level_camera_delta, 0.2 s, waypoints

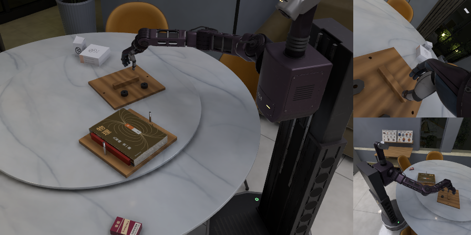R -206 907 1489, 0 100 0, -78 0 63, 37, tips 13 15 105, 17 64 105, 4 64 105, -10 64 102, -23 66 92. Base. Camera 1020, 1 63 77, 100 -2 0

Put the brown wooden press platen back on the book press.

R478523493501505500501t500500500r500500500 B500499500
